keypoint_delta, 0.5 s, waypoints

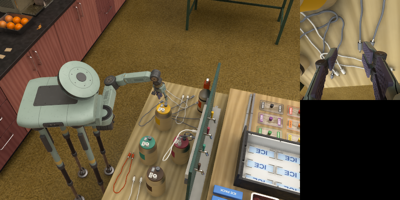R 35 1686 1528, 22 98 2, -76 16 64, 50. Base. Camera 1822, -3 75 67, 100 4 0

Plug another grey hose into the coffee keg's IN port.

R523550518471515527462493518 B500500500
